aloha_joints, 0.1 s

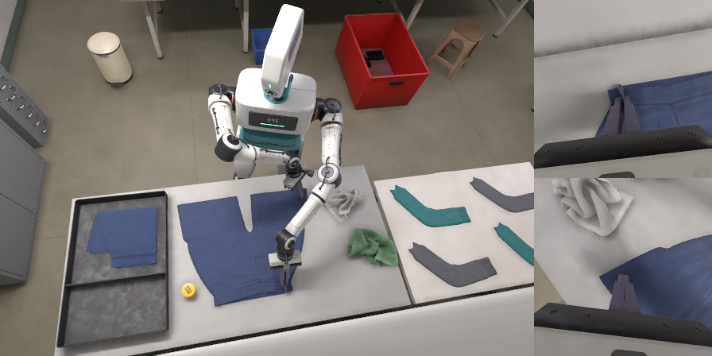R joints 104 -13 -115 103 76 -48 65, 313 180 27, 19 32 -93, 86 -50 0, 0. L joints 88 5 -114 41 -98 56 -119, 728 136 19, 46 12 -88, 26 -97 0, 6. Torso joints 325. Base. Camera 962 -7 1429, -46 1 -89, -11 99 7
[1.535, 0.088, -1.997, 0.722, -1.716, 0.971, -2.081, 0.05, 1.823, -0.230, -2.004, 1.801, 1.330, -0.843, 1.126, 0.00, 0.325, 0.000, 0.000, 0.000]

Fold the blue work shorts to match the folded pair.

[1.520, 0.079, -1.993, 0.701, -1.707, 0.963, -2.096, 0.05, 1.825, -0.244, -1.992, 1.777, 1.384, -0.865, 1.085, 0.31, 0.324, 0.000, 0.000, 0.000]
